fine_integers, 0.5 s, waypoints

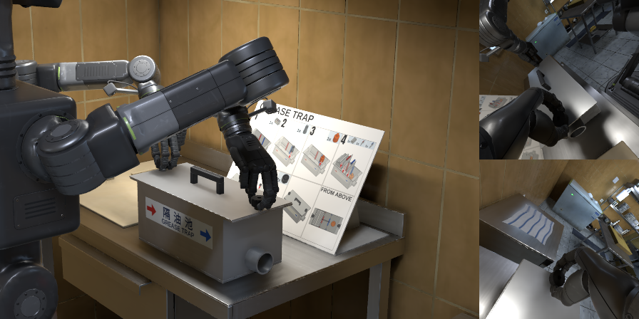R 450 -194 171, -1 0 -100, -14 -99 0, 24, tips 14 28 124, 24 67 125, 6 66 125, -10 43 56, -22 42 51. L 455 142 172, -1 -1 -100, 13 99 -1, 24, tips 16 -28 124, 24 -66 125, 6 -67 125, -10 -41 57, -22 -41 51. Base. Camera -600 -1310 723, 64 71 -29, 75 -66 1
44981,-19378,17141,-31336,2128,86,2351,1434,2768,12393,2366,6665,12548,586,6571,12485,-1005,4284,5572,-2184,4197,5087,45464,14246,17168,-2039,-31298,162,2367,1626,-2773,12392,2385,-6631,12484,556,-6650,12498,-990,-4107,5670,-2172,-4132,5143,0,0,0

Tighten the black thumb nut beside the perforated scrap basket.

44978,-19435,17174,-31349,1956,89,2544,1428,2581,12415,2422,6758,12535,613,6727,12514,-1010,4341,5548,-2114,4114,5135,45360,14146,17176,-1994,-31314,103,2550,1564,-2604,12399,2385,-6780,12487,555,-6821,12501,-985,-4165,5602,-2094,-4052,5202,6,8,0
